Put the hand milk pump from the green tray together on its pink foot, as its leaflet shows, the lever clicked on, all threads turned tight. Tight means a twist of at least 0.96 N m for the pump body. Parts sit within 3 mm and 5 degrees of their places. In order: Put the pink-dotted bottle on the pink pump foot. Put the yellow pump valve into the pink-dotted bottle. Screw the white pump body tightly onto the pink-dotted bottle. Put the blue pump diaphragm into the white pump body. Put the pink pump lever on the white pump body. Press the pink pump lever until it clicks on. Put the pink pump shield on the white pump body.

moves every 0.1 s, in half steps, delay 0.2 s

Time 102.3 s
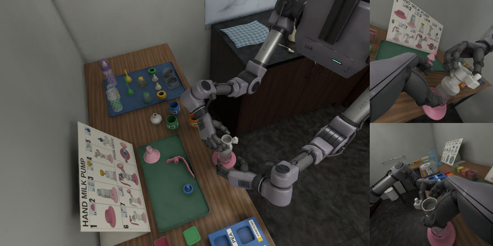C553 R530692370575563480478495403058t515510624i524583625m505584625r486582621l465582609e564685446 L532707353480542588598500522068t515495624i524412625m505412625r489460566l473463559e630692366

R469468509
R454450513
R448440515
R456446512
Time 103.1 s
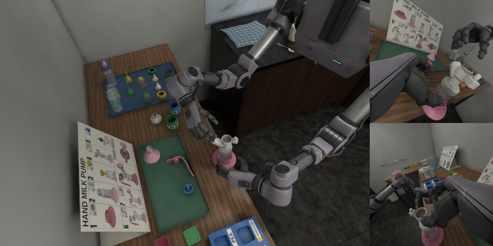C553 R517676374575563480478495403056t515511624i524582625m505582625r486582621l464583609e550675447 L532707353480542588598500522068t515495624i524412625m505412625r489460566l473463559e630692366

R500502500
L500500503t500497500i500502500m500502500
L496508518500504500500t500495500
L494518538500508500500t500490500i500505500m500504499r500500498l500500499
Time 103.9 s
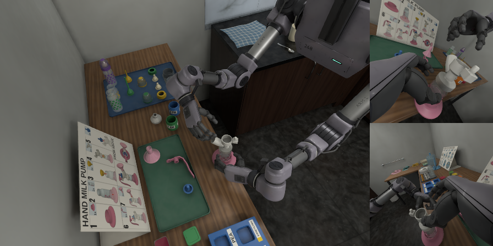C553 R517676374575563480478495403056t515511624i524582625m505582625r486582621l464583609e550675447 L531711363486542590599500515062t515491625i524415625m505414625r489460566l473463560e627692371

L497518528
L499516521
L500512513
L499506508
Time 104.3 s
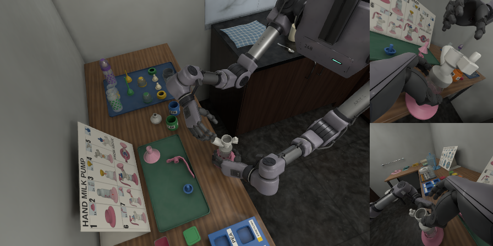C553 R517676374575563480478495403056t515511624i524582625m505582625r486582621l464583609e550675447 L530715369488542590599500514063t515492624i524414625m505414625r489460566l473463560e626692376

L498502504
hold
hold
Lt500498500i500502500m500502500
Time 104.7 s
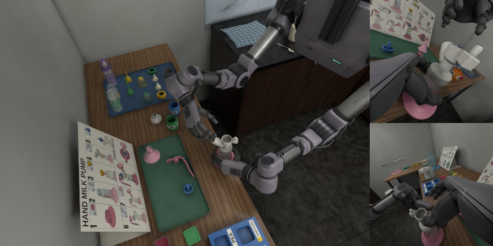C553 R517676374575563480478495403056t515511624i524582625m505582625r486582621l464583609e550675447 L530716370488542590599500514063t515492624i524414625m505414625r489460566l473463560e626693377

Lt500495500i500505500m500505500
Lt500495500m500505500
Lt500495500i500505500m500505500
Lt500496500i500505500m500505500
Lt500499500i500501500m500501500
Lt501487499i500505500m500505499r500500498l500500499
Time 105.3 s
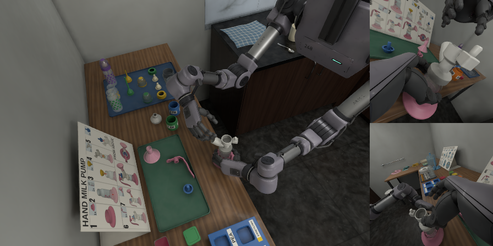C553 R517676374575563480478495403056t515511624i524582625m505582625r486582621l464583609e550675447 L530716370488542590599500514052t515488624i523420625m505420625r489460566l473463560e626693377

Lt502470494i499513498m500513496r500500497l500500497
L499500498t503459488i498519496m500520494r500500497
L489500496t502465490i499517496m500518494r500500497l500500497
L481498492t502469492i499518497m500519495r500500497l500500498
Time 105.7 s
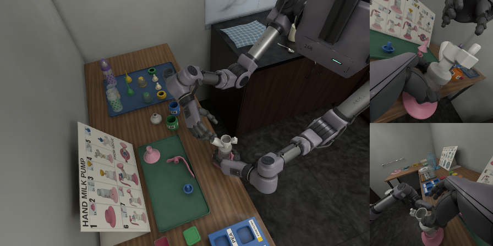C553 R517676374575563480478495403056t515511624i524582625m505582625r486582621l464583609e550675447 L530716370488542590599500514047t515484624i523422625m505421625r489460564l473463558e626693376

L473498488t502474494i499514498m500515497r500500497l500500498
L470500488t502479496i499511499m500512498r500500497l500500498
L472500487t502485498i499508499m500509498r500499497l500500498
L476500489t501489498i500506499m500507498l500499498
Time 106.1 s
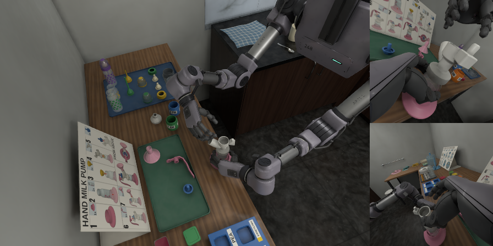C553 R517676374575563479478495403056t515511624i524582625m505582625r486582621l464583609e550675447 L525716369488542590599500513046t515484624i523423625m505422625r489460560l473463555e621689373

L481500492t500492499i500505499m500506499r500499497l500499498
L489500496t500494499i500503499m500504499r500500499
L496500498t500497500i500501500m500501500l500501500
Lt500499500i500499500m500499500r500500502l500501501
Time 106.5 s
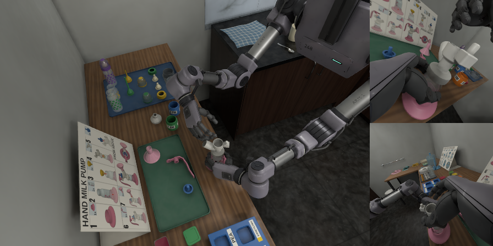C553 R517676374575563479478495403056t515511624i524582625m505582625r486582621l464583609e550675447 L521716366488542590599500513048t515486624i523423625m505422625r488458557l473462552e618685370

Lt500499500
Lt500499500i500499500m500499500r500500501l500500501
Lt500500501i500498500m500498500
Lt500502500i500497500m500497500
Lt500506500i501494500m500494500r500501502l500500502
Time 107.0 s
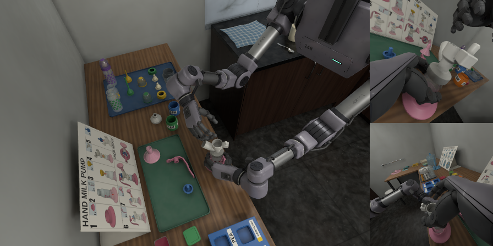C553 R517676374575563480478495403056t515511624i524582625m505582625r486582621l464583609e550675447 L521716366488542590599500514051t515487624i523421625m505420625r488458559l473463553e618685370

Lt500509499i501491500m500491500r500501505l500500504
Lr500501505l500500504
Lt500503500r500500504l500500503
Lm500499500r500500503l500500502
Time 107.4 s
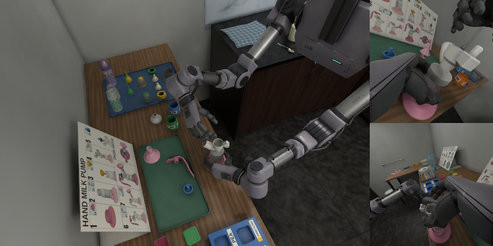C553 R517676374575563480478495403056t515511624i524582625m505582625r486582621l464583609e550675447 L520716366488542590599500514066t515494624i524413625m505412626r489460562l473463557e618685370

L500498497
L500490487
L503482475
L506474465
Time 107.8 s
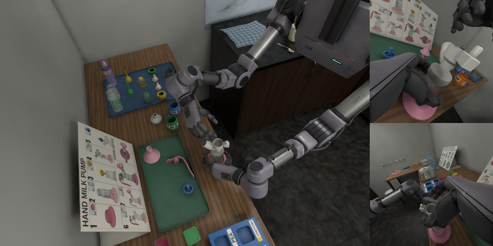C553 R517676374575563480478495403056t515511624i524582625m505582625r486582621l464583609e550675447 L521716366488542590599500514070t515496624i524411625m505410625r489460566l473463559e617685369

L506470459
L505468458
L505468461
L504474469
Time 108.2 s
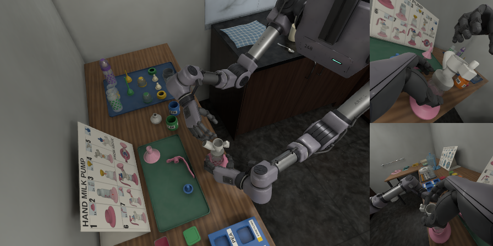C553 R517676374575563479478495403056t515511624i524582625m505582625r486582621l464583609e550675447 L522710358488542590599500514070t515496624i524411625m505410625r489460566l473463559e618683363

L504482479
L501492489
hold
hold
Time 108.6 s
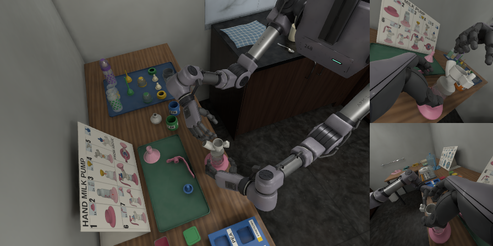C553 R517676374575563479478495403056t515511624i524582625m505582625r486582621l464583609e550675447 L522705352488542590599500514070t515496624i524411625m505410625r489460566l473463559e618681360

hold
L501460502
L501420502
L500406500500502500500
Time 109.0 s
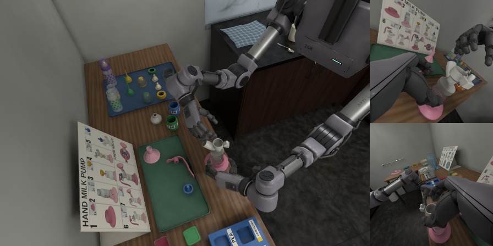C553 R517676374575563480478495403056t515511624i524582625m505582625r486582621l464583609e550675447 L522701352488542590599500514070t515496624i524411625m505410625r489460566l473463559e618681360

L498410501
L498428501
L500452500
L500478500
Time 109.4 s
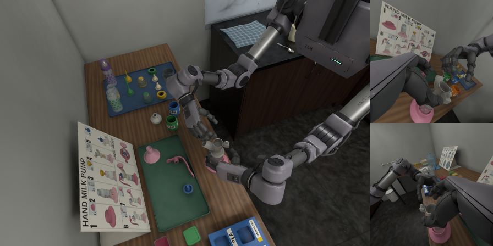C553 R517676374575563479478495403056t515511624i524582625m505582625r486582621l464583609e550675447 L522683352488542590599500513070t515496624i524411625m505410625r489460566l473463559e616680360

L500494500
L500500500
hold
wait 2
B501496497
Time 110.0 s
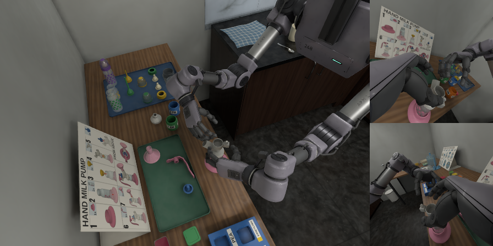C553 R517676374575563479478495403056t515511624i524582625m505582625r486582621l464583609e550675447 L522680352488542590599500513070t515496624i524411625m505410625r489460566l473463559e616679359

B502486488
B503472476
B505458464
B506448456
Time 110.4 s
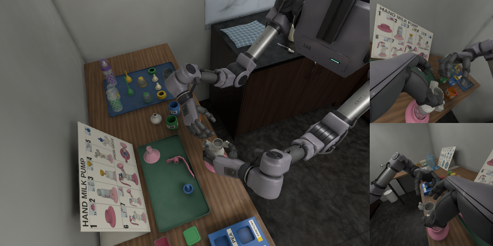C553 R511676382575562477474495404056t515511624i524582625m505582625r486582621l464583609e546675455 L516680360492542590600500509070t515496624i524411625m505410625r489460566l473463559e609679365

B506443452
B505444453
B505448457
B505457464
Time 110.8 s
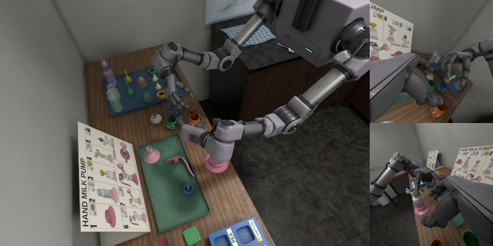C553 R487676422570563466461495408056t515511624i524582625m505582625r486582621l464583609e534675488 L489680399505542591600500495070t515496624i524411625m505410625r489460566l473463559e582679389

B503469473
B502484485
hold
hold
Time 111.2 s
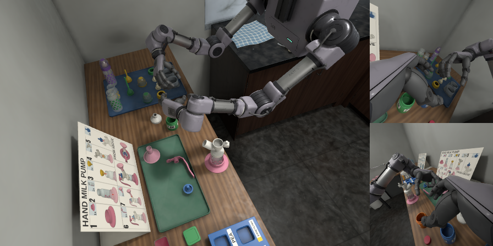C553 R477676447567563460453495412056t515511624i524582625m505582625r486582621l464583609e528675509 L476680425513542590599500486070t515496624i524411625m505410625r489460566l473463559e568679406

hold
hold
hold
hold
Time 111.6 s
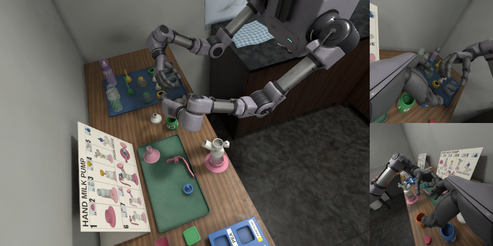C553 R477676446567563461453495412056t515511624i524582625m505582625r486582621l464583609e529675508 L477680423512542590599500486070t515496624i524411625m505410625r489460566l473463559e569679406

hold
Li500499500m500501500
Lt500504500i501495501m500513497
Lt500510500i501490501m500534481
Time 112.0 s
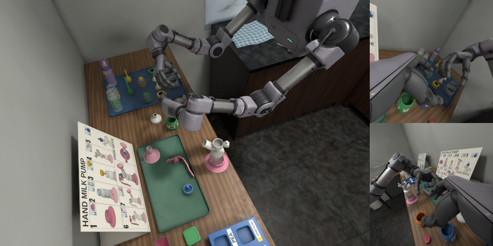C553 R477676446567563461453495412056t515511624i524582625m505582625r486582621l464583609e529675508 L477680423512542590599500486070t515496624i524411625m505410625r489460566l473463559e569679406

Lt500514499i501487499m500540463
Lt500512498i501490498m500530459
Lm500512473
Li500498500
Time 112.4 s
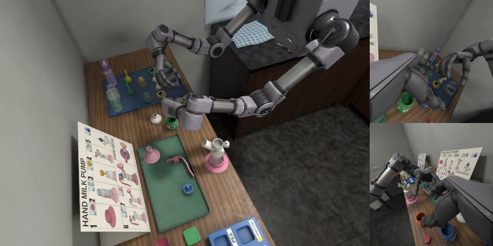C553 R477676446567563461453495412056t515511624i524582625m505582625r486582621l464583609e529675508 L477680423512542590599500486069t515510624i526397625m505453590r489460566l473463559e569679406

Lt500501500m500501494
Lm500500495
hold
hold
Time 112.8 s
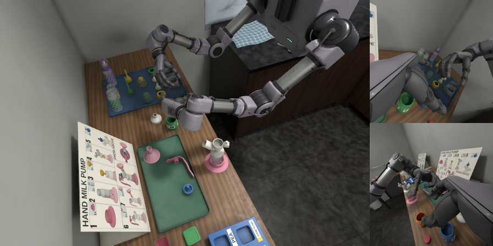C553 R477676446567563461453495412056t515511624i524582625m505582625r486582621l464583609e529675508 L477680423512542590599500486072t515513623i526395625m505457575r489460566l473463559e569679406

L507514461498490497500t500497501i499506501
L517528421496480495500t500493501i499510501
L524536397495474494500t500490501i499511500
L523538393494472492500t500490501i499510500
